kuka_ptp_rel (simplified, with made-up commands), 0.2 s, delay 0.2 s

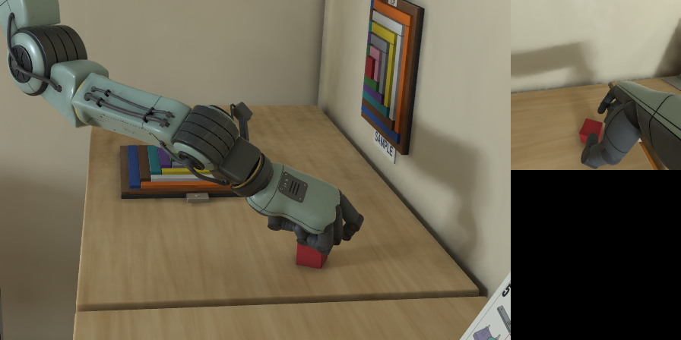R joints 3 23 66 45 -66 -21, 678 157 42, -19 54 -82, 94 34 0, 29, tips 22 23 128, 22 90 131, 8 52 90, -13 48 80. Torso joints 718. Base. Camera 1295 -821 542, -57 75 -33, 79 61 5

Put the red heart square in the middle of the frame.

PTP_REL {A1 -0.10, A2 -0.03, A3 -1.75, A4 0.54, A5 1.51, A6 -1.16}
GRIP(29.7)
